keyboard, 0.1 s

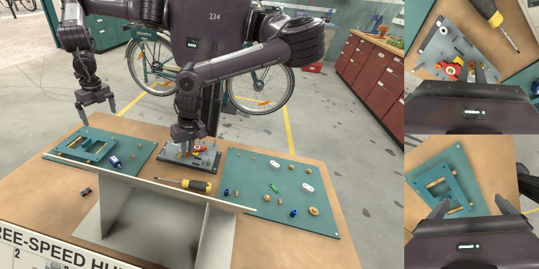R -373 452 662, 1 100 0, 55 -1 83, 110. L -15 495 529, 0 100 0, -90 0 -44, 15. Base. Camera 548, 5 61 79, 100 -8 0

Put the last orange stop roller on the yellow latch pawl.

L> a1 z15
